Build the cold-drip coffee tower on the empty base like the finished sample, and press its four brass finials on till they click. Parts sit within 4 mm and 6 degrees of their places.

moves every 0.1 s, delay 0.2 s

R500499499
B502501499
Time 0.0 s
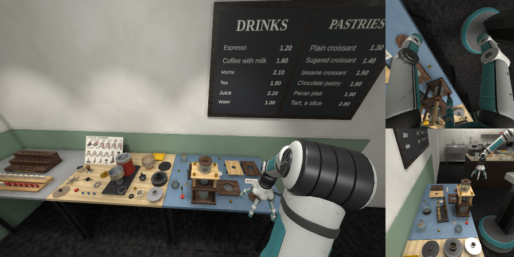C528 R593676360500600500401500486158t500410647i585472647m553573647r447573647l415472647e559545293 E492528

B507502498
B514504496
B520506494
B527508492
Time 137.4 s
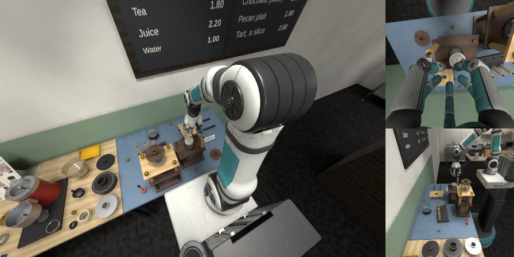C552 R501657368501600500418501558037t500473647i525492646m515521647r484521647l475492646e527532293 E475552

R452522512
R452523511501501501500
R452524511
R453524512
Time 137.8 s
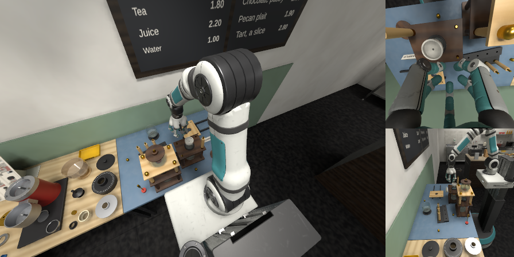C552 R482665372501600499418501558037t500473647i525492646m515521647r484521647l475492646e517536307 E475552

R453523512
R453523512
R454524511
R454525511
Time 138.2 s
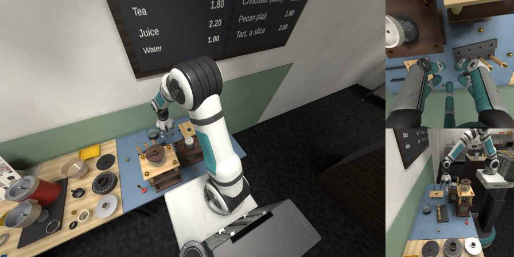C552 R458677378501600500419501558037t500473647i525492646m515521647r484521647l475492646e503545318 E475552

R455526511500501501500
R459527511
R465527509
R476524506
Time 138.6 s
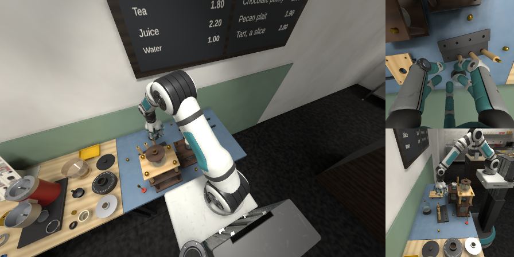C552 R437688383501600500419501559037t500473647i525492646m515521647r484521647l475492646e489558326 E475552

R488520503
R497513501
hold
hold
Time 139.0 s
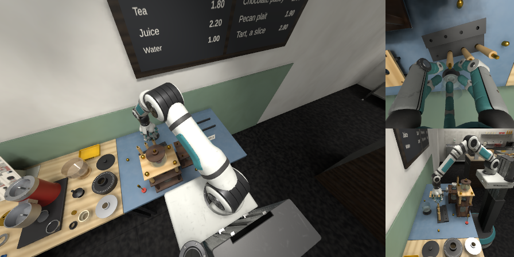C552 R426699386501600500419501559037t500473647i525492646m515521647r484521647l475492646e481570331 E475552

hold
hold
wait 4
R502507499
R503516499
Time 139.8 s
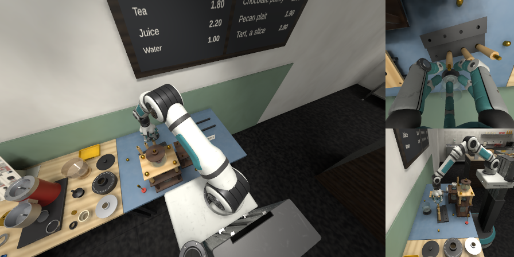C552 R425700386500600500419500559037t500473647i525492646m515521647r484521647l475492646e480571331 E475552

R503522499
R502523500
R501521500
R501517499
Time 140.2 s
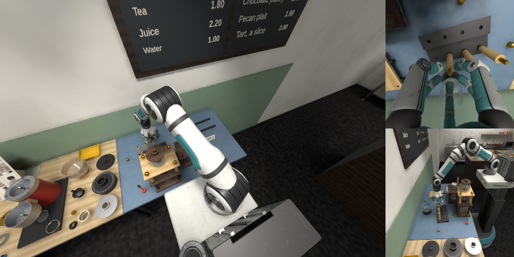C552 R426707386500600500419500559037t500473647i525492646m515521647r484521647l475492646e479574333 E475552

R501509499
hold
hold
Rt500502500i499500501m499498500r502498500
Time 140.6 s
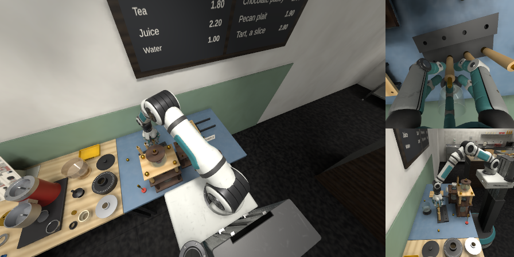C552 R426714386500600500419500559037t500473647i525492646m515521647r484521647l475492646e477579335 E475552

Rt500506500i496501501m497495500r504496500l504501501
Rt500509500i492502500m495493500r506493500l507502500
Rt500506500i490503500m497496500r504495500l510503500
Rt500506500i494502500m496495500r503495500l506502500
Rt500504500i494502500m497496500r503496500l505502500
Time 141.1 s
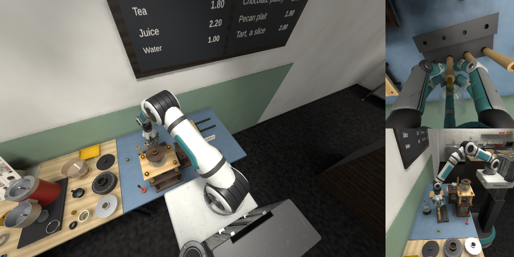C552 R426714386500600500419500559028t500479647i522493647m513518647r487518647l478493647e477579335 E475552

Rt500504498i494502497m496495497r504494497l505502497
Rt500511493i484505489m490487490r510486489l516505490
R502498500t500517488i476508482m485480483r515479482l524507483
R501491500t500517489i476508483
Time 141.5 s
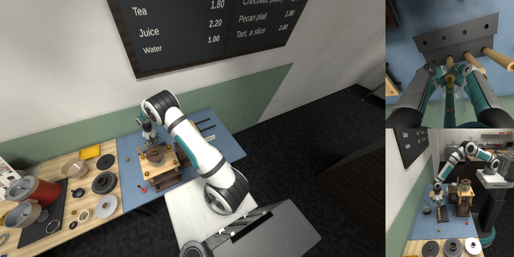C552 R426714386500600500419500559019t500483647i516495648m510514648r490514648l483495647e477579335 E475552

R502482499t500518489i476508483m485480483r515479482l524508483
R503470499i475508483
R506461500
R511459499l524507483
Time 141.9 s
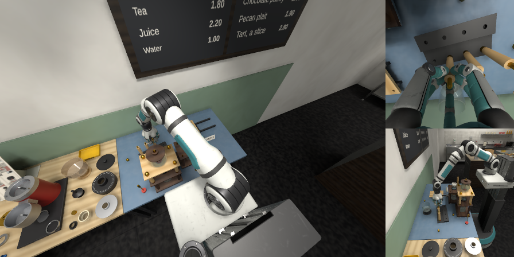C552 R426711386500600500419500559016t500484646i515495646m509513646r491513646l485495646e478577334 E475552

R517460500
R524463500
R530465500
R537467500500499500500
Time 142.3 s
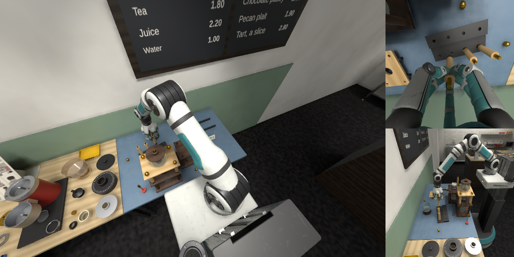C552 R430694386500600500419500559015t500484646i515495646m509513646r491513646l485495646e484565330 E475552

R543469500
R547473499
R549476500
R551480500
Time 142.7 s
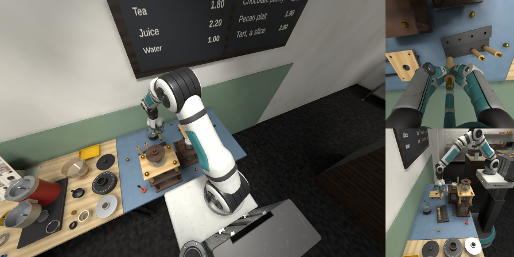C552 R445680386499600500419499558015t500484646i515495646m509513646r491513646l485495646e496553324 E475552

R552482500
R552483500
R552484500
R553485500
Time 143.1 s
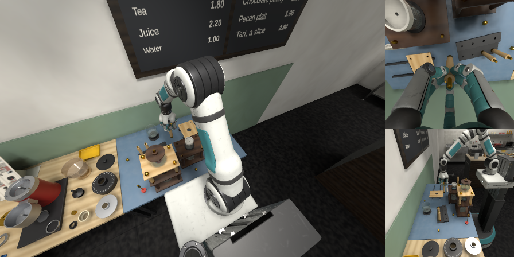C552 R466671386499600500419499558015t500484646i515495646m509513646r491513646l485495646e508544319 E475552

R553486500500499499500
R552488499
R550491499
R542495500t500518489i475507483m486480483r515479482
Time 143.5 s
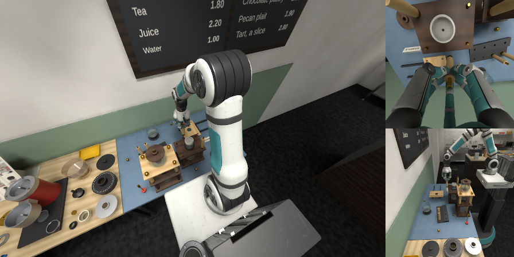C552 R489665387499600500418499558015t500484646i515495646m509513646r491513646l485495646e519538313 E475552

R531500500
R518507500
R508510500
R503507499
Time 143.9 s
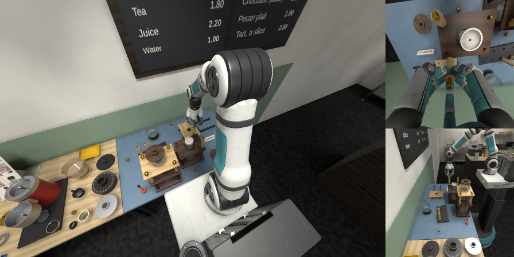C552 R506663387500600500418499558015t500484646i515495646m509512645r491513646l485495646e525536310 E475552

hold
hold
Rl525506483
hold
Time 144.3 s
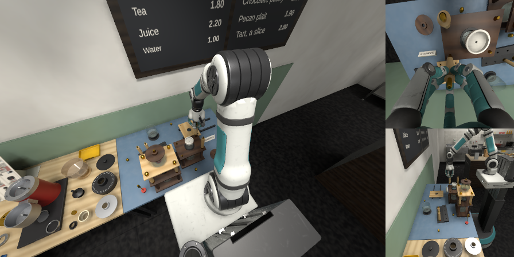C552 R509666387500600500418500558015t500484646i515495646m509512645r491513646l485495646e525537311 E475552

hold
R500499499
hold
hold
hold
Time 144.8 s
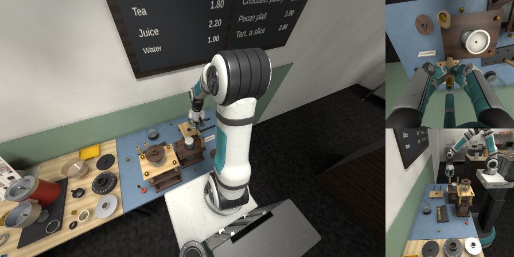C552 R508666387500600500418500558015t500484646i515495646m509512645r491513646l485495646e525537311 E475552

R501501499
R501503499
R501504499
R501505498
R501505498
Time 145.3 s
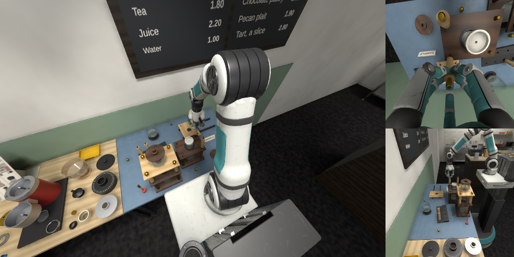C552 R508667387500600500418500558015t500484646i515495646m509512645r491513646l485495646e525537312 E475552

R501505499
R501505499
R501505499
R501504499
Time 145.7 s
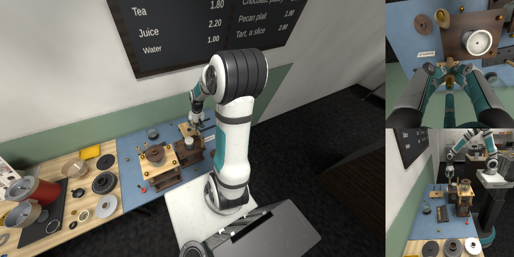C552 R508670387500600500418500558015t500484646i515495646m509512645r491513646l485495646e524538313 E475552

R501504499
R501505499
R501505499
hold
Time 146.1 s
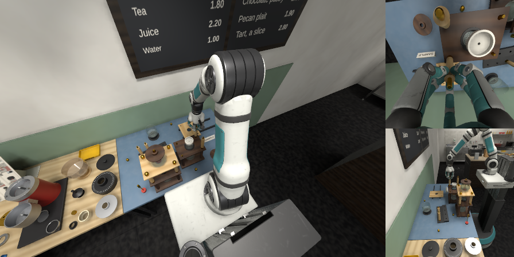C552 R508672387500600500418500558015t500484646i515495646m509512645r491513646l485495646e524539315 E475552

R501499499
hold
hold
hold
hold
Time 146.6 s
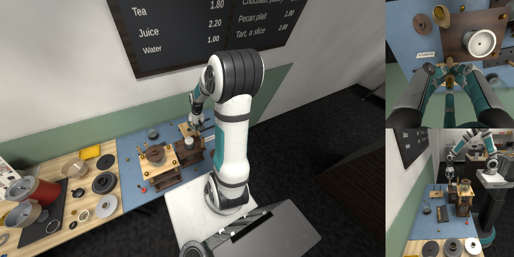C552 R508673387500600500418500558015t500484646i515495646m509512645r491513646l485495645e524539315 E475552

Rt500519488i475506483m486481485r514479483l525505483
Rt500516490i478505486m488483487r512481486l522505486
Rt500507496i490502495m495493495r505492495l510502495
Rt500499500i500501500m501500500r501500500l500501500
Ri501500500r500501500l499500500
Rm500501500
Rt500500499i500500499m500500499r500500499l500500499
Rt500498499i501499499m501501499r499501499l498499499
Rt500493500i506498500m504505500r496505500l494498500
Rt500490500i509497500m505508500r494508500l491497500
Rt500494501m504506501r495506501l493498501
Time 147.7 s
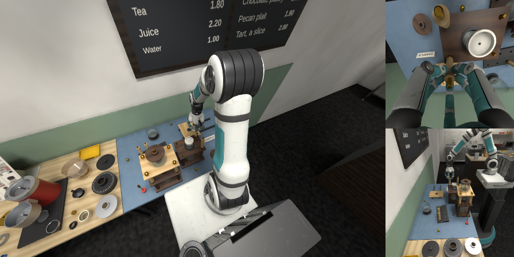C552 R508673387500600500418500558021t500481645i517494646m511515645r489515646l482494645e524539315 E475552

Ri504499501r498503501l496499501
Rl499500501
R501499499
R501492499
R501484499
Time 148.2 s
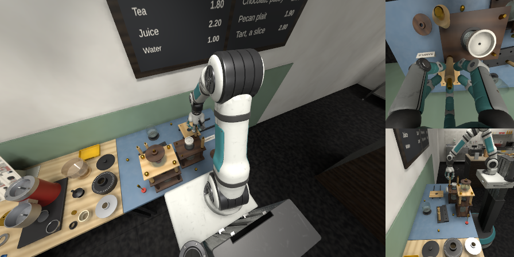C552 R508673387500600500418500558036t500474646i525492647m515521646r484521647l474492646e524539315 E475552

R501473499
R500465499
R496467499
R490475498500500501500
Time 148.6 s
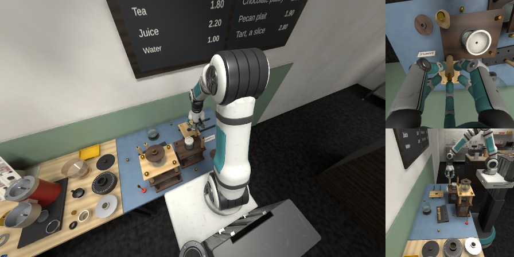C552 R508666387500600500418500558036t500474646i525492647m515521646r485521647l475492647e525537311 E475552

R479485498
R469493497501500502500
R460502496
R453510495502500503500
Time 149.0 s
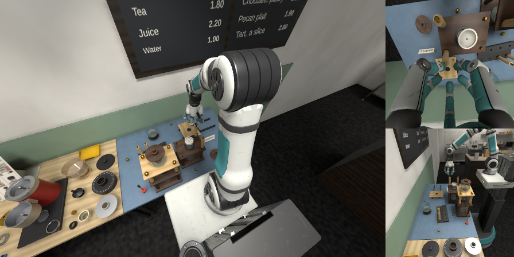C552 R503655386499600501418499558036t500474646i525492647m515521646r485521647l475492647e525535305 E475552

R450516495502501503500
R450519494502501503500
R451521494502500504500
R452522495502500505500
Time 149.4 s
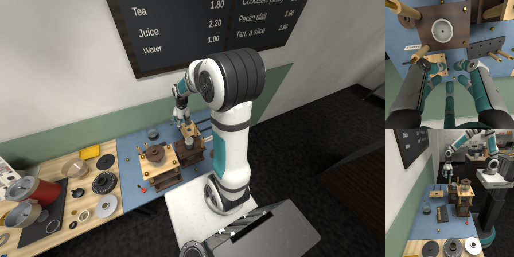C552 R483659385496600503419495558036t500474646i525492647m515521646r485521647l475492647e519536308 E475552

R452523495502500504500
R452523495503500504500
R452523495503500504500
R452523495502501504500
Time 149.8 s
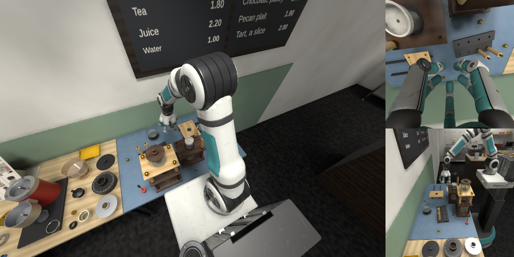C552 R461669383492599506419490558036t500474646i525492647m515521646r485521647l475492647e509541314 E475552

R453524495502501504500
R453524495502500504500
R454525495502500504500
R455526495502500504500
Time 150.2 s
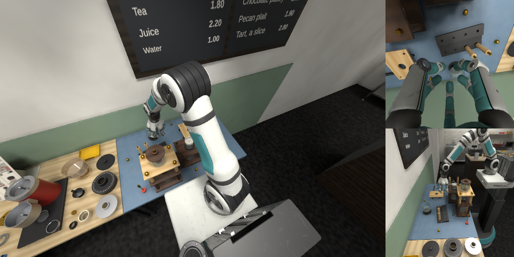C552 R440680381487599509420484558036t500474646i525492647m515521646r485521647l475492647e497548319 E475552

R459527496502500503500
R465527497502500503500
R478523498
R491518499
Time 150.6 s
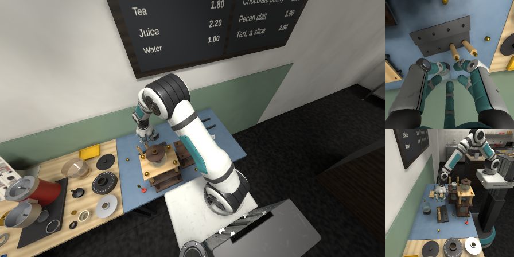C552 R419691379483598512421480558036t500474646i525492647m515521646r485521647l475492647e485559322 E475552

R499511499
hold
hold
R501498500
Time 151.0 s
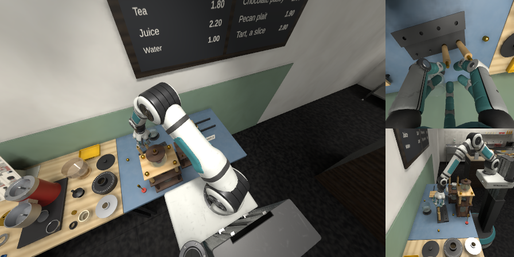C552 R413700378482598513422478558036t500474646i525492647m515521646r485521647l475492647e479565324 E475552

R501499500
R502506500
R502515500
R502521500
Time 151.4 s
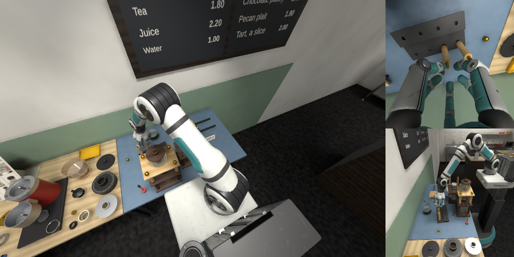C552 R413700378482597513422478558036t500474646i525492647m515521646r485521647l475492647e479566324 E475552

R502523500
R502522499
R502519499
R501511499
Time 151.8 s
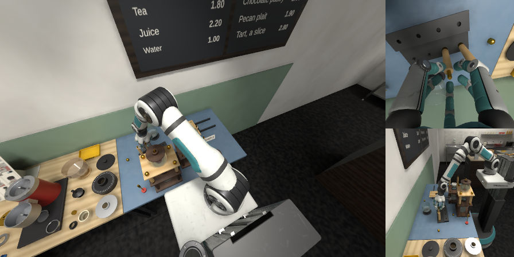C552 R413710378482598513422478558036t500474646i525492647m515521646r485521647l475492647e476571327 E475552

hold
hold
hold
hold
hold
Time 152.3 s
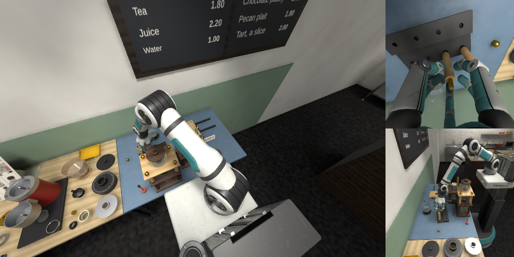C552 R413714378482597513422478558036t500474646i525492647m515521646r485521647l475492647e474574328 E475552

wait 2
R502498500t500502500i497501500m499499500r502497500l503501500
Rt500506500i493502500m497496500r504495500l506502500
Rt500509501i490503500m495493501r506492500l509503500
Rt500510501i494502500m494492501r503495500l505502500
Rt500505500i494502500m497496500r503495500l506502500
Ri496501499m497496499r501499499l505501499
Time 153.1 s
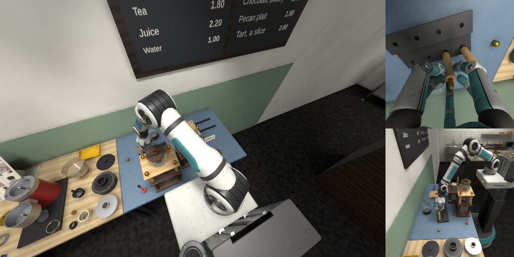C552 R413714378482597513422478558027t500479647i520493647m513518647r488517647l479493647e475574328 E475552

Rt500507495i490503494m494492494r507491494l509503495
Rt500514492i482506488m489484488r512483488l517505489
R501496499t500519488i476508483m485480483r516479483l523507484
R501488499t500520488i475508482m484479482r517477481l524508483
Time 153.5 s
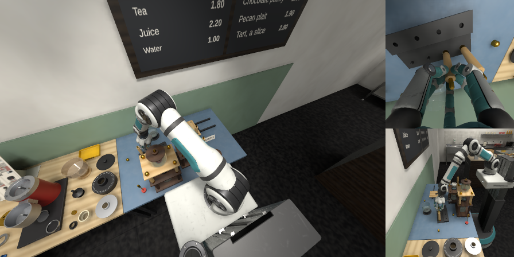C552 R413714378482597513422478558018t500483647i516495647m510514647r490514647l484495646e475574328 E475552

R502477500500499500500i474508482m484479482l524508483
R505465499500496500500
R511458498500493500500
R520455497500490499500
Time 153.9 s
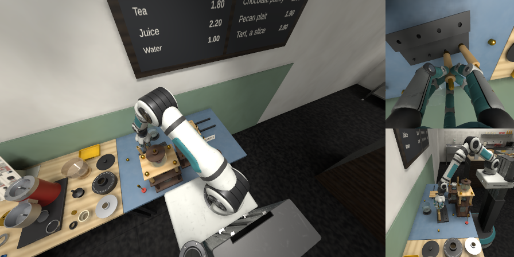C552 R414708378482597513421478557016t500484646i515495646m509513646r490513646l485495646e476571327 E475552

R528455497500487499500
R534456496499485499500
R539459495499484499500
R543463494499483499500
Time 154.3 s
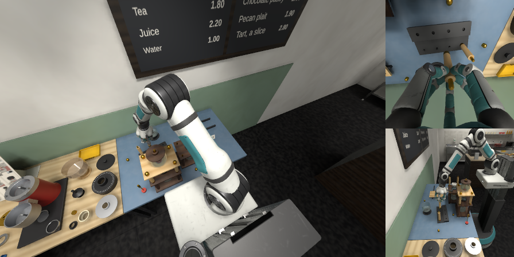C552 R423689377481598510412478543016t500484646i515495646m509513646r490513646l485495646e486557322 E475552

R545465493499483499500
R546467493500483499500
R546470493500482499500
R547472491499482499500
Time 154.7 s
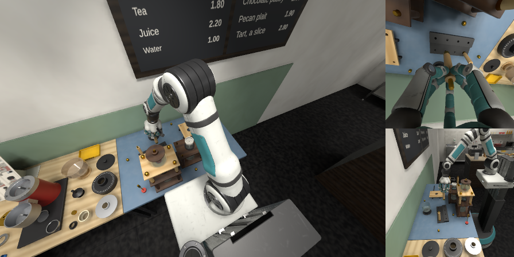C552 R440673374480598504404479520016t500484646i515495646m509513646r490513646l485495646e501545315 E475552

R547473488499482500500
R548475485500482500500
R546479481500483500500
R541486477499485500500
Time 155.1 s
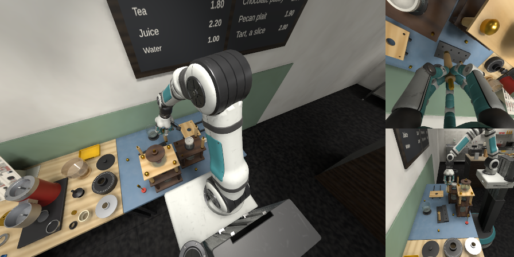C552 R460661370479598498402479493016t500484646i515495646m509513646r490513646l485495646e515537306 E475552

R536494474499487500500
R531502469500488500500
R527509467500489500500
R522514470500491501500m485479483r516477481l525507483
